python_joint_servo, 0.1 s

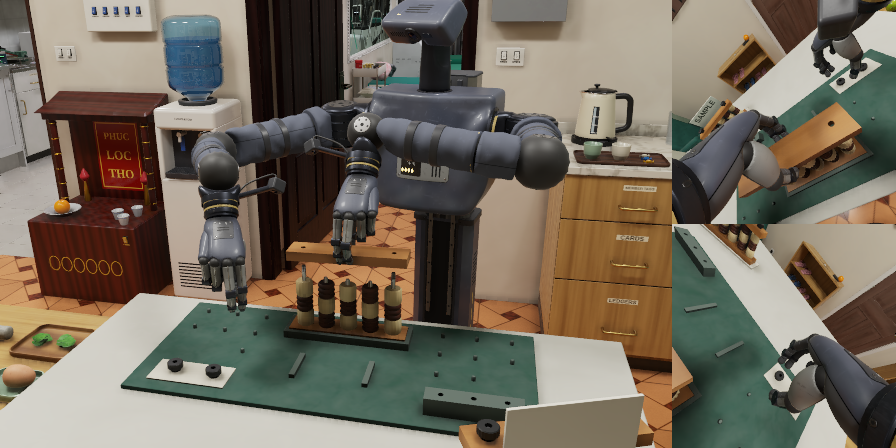R joints 84 38 -78 79 80 -61 6, 667 -156 132, 0 0 -100, 82 57 0, 42, tips 15 18 125, 24 75 125, 7 75 126, -10 40 66, -22 39 60. L joints 96 15 -85 105 60 -101 96, 515 -12 183, 0 0 -100, -98 -20 0, 44, tips 15 -17 124, 23 -76 125, 6 -76 125, -10 -42 56, -22 -42 51. Torso joints 673. Base. Camera 1493 432 630, -85 -40 -35, -43 90 -2
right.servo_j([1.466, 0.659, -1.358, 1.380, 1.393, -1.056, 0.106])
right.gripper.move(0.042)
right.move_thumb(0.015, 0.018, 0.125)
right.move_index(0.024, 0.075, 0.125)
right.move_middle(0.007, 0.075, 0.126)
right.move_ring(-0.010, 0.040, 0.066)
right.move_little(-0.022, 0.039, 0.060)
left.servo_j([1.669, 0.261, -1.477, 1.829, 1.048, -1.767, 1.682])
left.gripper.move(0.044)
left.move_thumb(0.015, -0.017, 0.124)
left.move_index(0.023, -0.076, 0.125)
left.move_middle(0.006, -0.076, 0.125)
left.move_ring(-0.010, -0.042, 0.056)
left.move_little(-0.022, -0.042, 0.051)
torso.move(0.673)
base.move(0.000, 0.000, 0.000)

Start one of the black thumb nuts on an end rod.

right.servo_j([1.452, 0.627, -1.364, 1.317, 1.370, -1.036, 0.116])
right.move_thumb(0.015, 0.019, 0.125)
right.move_little(-0.021, 0.040, 0.059)
left.servo_j([1.652, 0.265, -1.485, 1.831, 1.035, -1.755, 1.686])
left.gripper.move(0.029)
left.move_thumb(0.017, -0.046, 0.116)
left.move_index(0.023, -0.061, 0.122)
left.move_middle(0.005, -0.061, 0.120)
left.move_little(-0.021, -0.042, 0.051)
